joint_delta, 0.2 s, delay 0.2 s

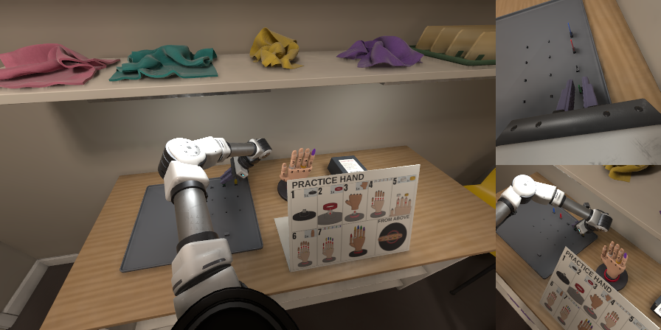R joints -19 99 119 79 100 104 -148, 808 7 51, 0 74 -67, 100 0 1, 16. Torso joints 631. Base. Camera 253 -13 629, 73 -12 -67, -16 -99 0

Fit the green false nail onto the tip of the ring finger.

R502495503498502497497484 B500500500
